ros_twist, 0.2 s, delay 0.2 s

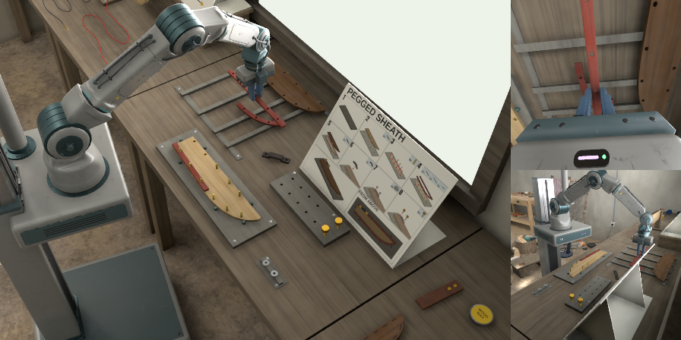R 638 193 875, 0 1 -100, 98 22 1, 15. Base. Camera 128 -1191 2190, 23 62 -75, 94 -35 -1

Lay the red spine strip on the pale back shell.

twist: {linear: {x: -0.154, y: -0.173, z: -0.002}, angular: {x: 0.00, y: 0.00, z: 0.00}}
gripper: {position: 0.000}
cmd_vel: {linear: {x: 0.000, y: 0.000}, angular: {z: 0.00}}
